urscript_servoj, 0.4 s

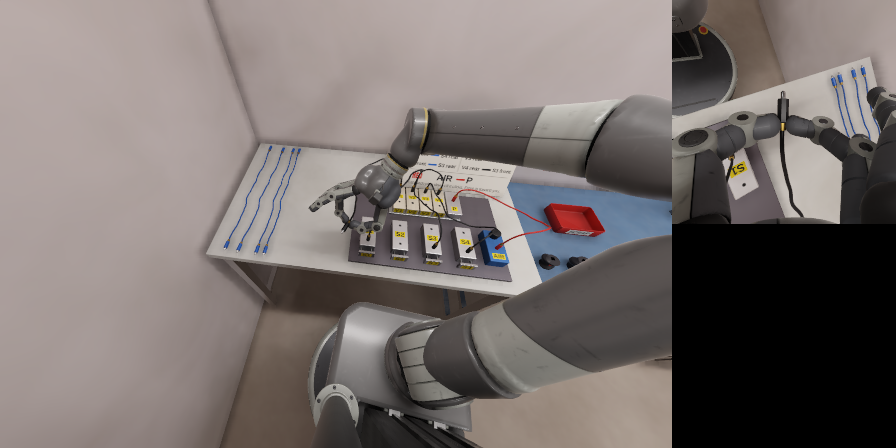R joints 67 26 93 124 -12 78 -76, 337 213 1041, -38 45 -81, 30 89 35, 5, tips 0 -16 159, 30 96 175, 0 12 161, -30 96 175. Torso joints 690. Base. Head 13 57. Camera 9 171 1546, 53 12 -84, 22 -98 0
servoj([1.1663, 0.4512, 1.6191, 2.1659, -0.2016, 1.3606, -1.3257])
rq_move(247)
set_thumb([0.000, -0.016, 0.159])
set_index([0.030, 0.096, 0.175])
set_middle([0.000, 0.012, 0.161])
set_ring([-0.030, 0.096, 0.175])
set_torso([0.690])
set_base([0.000, 0.000, 0.0000])
set_head([0.2196, 0.9966])

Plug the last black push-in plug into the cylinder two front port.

servoj([1.1728, 0.4864, 1.6690, 2.1270, -0.4688, 1.6133, -1.5287])
rq_move(255)
set_thumb([0.000, 0.002, 0.146])
set_index([0.030, 0.094, 0.176])
set_middle([0.000, -0.017, 0.140])
set_ring([-0.030, 0.095, 0.176])
set_base([0.000, 0.000, 0.0002])
